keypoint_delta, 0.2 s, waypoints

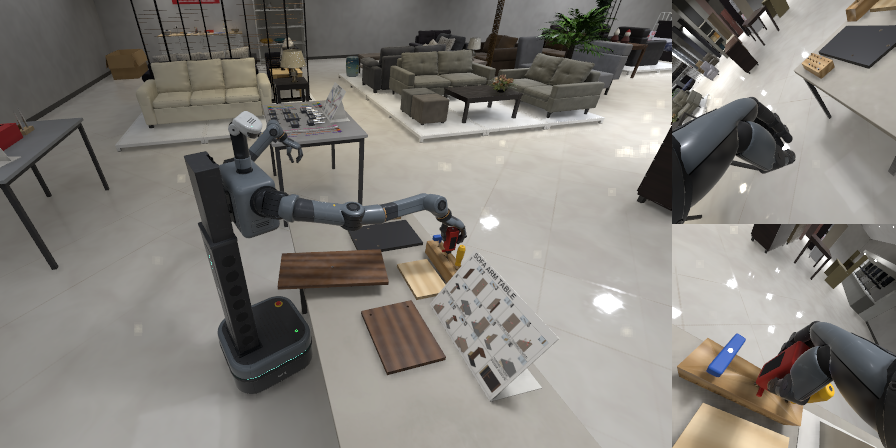R 491 902 1223, 0 100 -2, 99 0 16, 35, tips 21 23 123, 26 74 124, 6 75 125, -14 68 121. L -250 799 1862, 0 100 -1, -99 -1 -13, 11, tips 17 -33 124, 25 -60 125, 6 -61 125, -14 -60 121. Base. Camera 1799, -1 56 83, 100 1 0

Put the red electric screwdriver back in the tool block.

R499503501516501503485500498t505545479i497471490m500481494r500500500 L500500500495500500504500501t500500500i500500500m500500500r500500500 B500500500
